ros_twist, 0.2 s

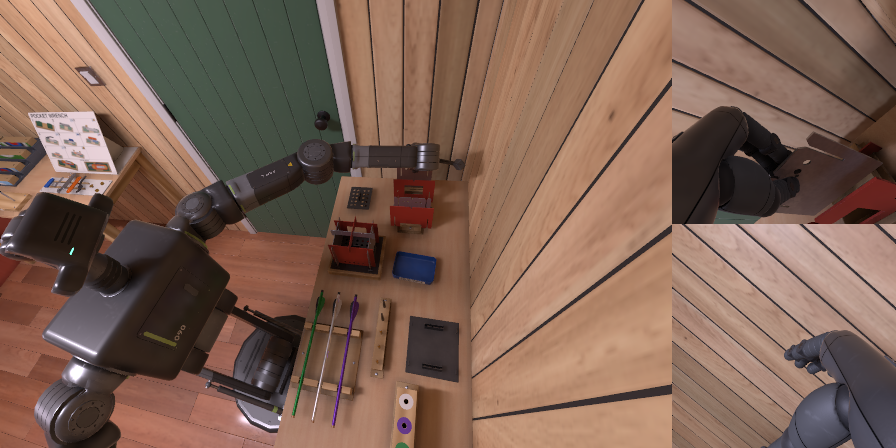R 411 -193 451, 17 98 11, 96 -19 19, 96, tips 15 -12 123, 21 106 124, 4 106 125, -13 107 122, -28 104 102. L 459 699 145, -27 7 -96, 12 -99 -10, 0, tips 15 -41 124, 23 -52 126, 4 -52 125, -10 -42 56, -22 -42 50. Base. Camera 590 -54 981, -32 47 -82, 93 33 -17

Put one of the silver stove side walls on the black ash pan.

right_twist: {linear: {x: 0.000, y: 0.000, z: 0.000}, angular: {x: 0.00, y: 0.00, z: 0.00}}
right_gripper: {position: 0.096}
right_thumb: {thumb_x: 0.000, thumb_y: 0.000, thumb_z: 0.000}
right_index: {index_x: 0.000, index_y: 0.000, index_z: 0.000}
right_middle: {middle_x: 0.000, middle_y: 0.000, middle_z: 0.000}
right_ring: {ring_x: 0.000, ring_y: 0.000, ring_z: 0.000}
right_little: {little_x: 0.000, little_y: 0.000, little_z: 0.000}
left_twist: {linear: {x: 0.001, y: 0.000, z: 0.169}, angular: {x: 0.00, y: 0.00, z: 0.00}}
left_gripper: {position: 0.000}
left_thumb: {thumb_x: -0.006, thumb_y: 0.027, thumb_z: 0.013}
left_index: {index_x: 0.006, index_y: -0.013, index_z: 0.005}
left_middle: {middle_x: 0.000, middle_y: -0.015, middle_z: 0.012}
left_ring: {ring_x: 0.000, ring_y: 0.000, ring_z: 0.000}
left_little: {little_x: 0.000, little_y: 0.000, little_z: 0.000}
cmd_vel: {linear: {x: 0.000, y: 0.000}, angular: {z: 0.00}}
